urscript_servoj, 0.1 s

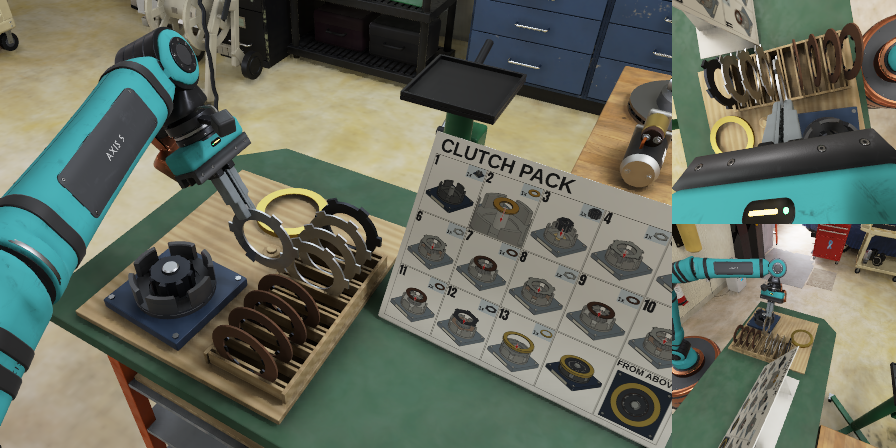R joints -27 11 76 -28 102 -71, 707 208 1084, 5 -49 -87, -100 -8 -1, 3. Base. Camera 239 -284 1629, 62 44 -65, 57 -82 -1
servoj([-0.4654, 0.1967, 1.3324, -0.4951, 1.7818, -1.2455])
rq_move(249)
set_base([0.000, 0.000, 0.0000])

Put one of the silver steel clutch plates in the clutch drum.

servoj([-0.5411, 0.1475, 1.3638, -0.5059, 1.6880, -1.1482])
rq_move(254)
